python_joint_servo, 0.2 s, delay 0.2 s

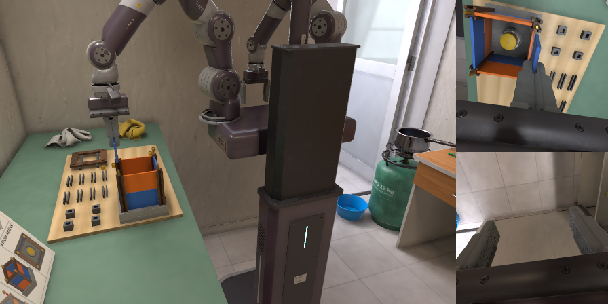R joints -24 3 28 112 0 37 24, 343 -63 213, 0 0 -100, 0 100 0, 94. L joints 100 6 22 110 -6 42 -95, -10 512 237, -7 0 -100, 0 100 0, 4. Torso joints 773. Base. Camera -858 495 563, 86 -31 -41, -34 -94 1
right.servo_j([-0.418, 0.057, 0.484, 1.957, -0.001, 0.645, 0.418])
right.gripper.move(0.094)
left.servo_j([1.738, 0.101, 0.382, 1.923, -0.100, 0.726, -1.663])
left.gripper.move(0.004)
torso.move(0.773)
base.move(0.000, 0.000, 0.000)

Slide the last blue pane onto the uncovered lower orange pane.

right.servo_j([-0.417, 0.056, 0.484, 1.958, 0.000, 0.644, 0.417])
left.servo_j([1.741, 0.104, 0.390, 1.929, -0.108, 0.710, -1.660])
left.gripper.move(0.000)
